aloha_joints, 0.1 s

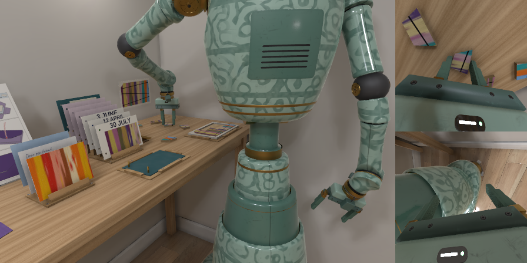R joints -27 7 2 35 137 -36 79, -11 -253 568, 38 31 -87, -15 -91 -39, 110. L joints 50 53 -82 81 87 -71 -133, 417 368 818, 0 0 -100, 8 100 0, 41. Torso joints 438. Base. Camera -863 228 1139, 96 0 -28, -1 -100 -2
[0.874, 0.930, -1.428, 1.415, 1.516, -1.240, -2.324, 0.37, -0.465, 0.124, 0.040, 0.609, 2.387, -0.633, 1.382, 1.00, 0.438, 0.000, 0.000, 0.000]

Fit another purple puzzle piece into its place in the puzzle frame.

[0.876, 0.934, -1.428, 1.422, 1.518, -1.244, -2.319, 0.33, -0.465, 0.124, 0.040, 0.610, 2.387, -0.632, 1.383, 1.00, 0.438, 0.000, 0.000, -0.001]
